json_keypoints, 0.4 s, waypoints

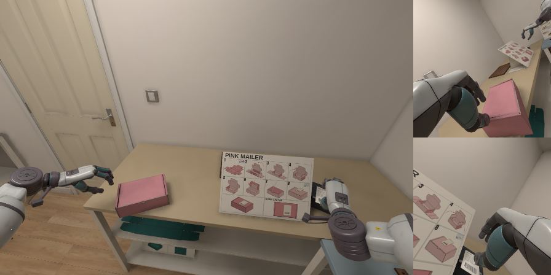R 539 -555 993, 53 -41 -74, 59 -46 67, 37, tips 21 29 153, 30 87 154, 6 87 155. L 744 381 959, 23 -40 -89, -47 75 -47, 31, tips 21 -32 153, 30 -84 155, 6 -84 155. Base. Camera 151 -12 1543, 85 -11 -52, -13 -99 0
{"right": {"points": [475.8, -505.2, 1082.0, 522.2, -541.6, 973.8, 555.6, -567.6, 1011.8], "thumb": [21.4, 29.4, 153.1], "index": [29.7, 86.6, 154.5], "middle": [5.9, 86.8, 154.6]}, "left": {"points": [715.5, 429.7, 1064.8, 731.8, 400.7, 946.6, 755.6, 362.2, 970.4], "thumb": [21.5, -32.0, 153.3], "index": [30.1, -83.7, 155.1], "middle": [5.9, -83.5, 154.9]}, "base": [0.0, 0.0, 0.000]}

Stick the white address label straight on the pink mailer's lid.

{"right": {"points": [482.3, -549.8, 999.1, 533.8, -594.0, 896.1, 563.4, -619.3, 937.4], "thumb": [21.5, 29.6, 153.1], "index": [29.7, 86.1, 154.6], "middle": [5.9, 86.8, 154.2]}, "left": {"points": [716.3, 429.7, 1064.4, 732.4, 400.8, 946.2, 756.3, 362.1, 970.1], "thumb": [21.6, -32.5, 153.1], "index": [30.1, -84.3, 154.6]}, "base": [0.1, 0.0, 0.000]}
